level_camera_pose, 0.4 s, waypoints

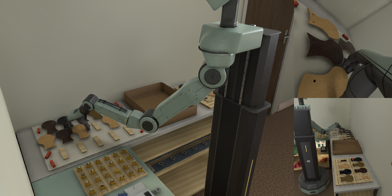R -427 851 1294, 4 94 35, -98 -4 22, 97, tips 19 -2 148, 31 114 150, 8 114 150, -13 48 79. Base. Camera 879, -1 45 89, 100 2 0
R393713574504594535402496522097t500500500i500500500m500500500r500500500 B500500500

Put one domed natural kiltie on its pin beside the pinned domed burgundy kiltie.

R393713573504594535402496521081t501511501i500493501m500494500r500501497
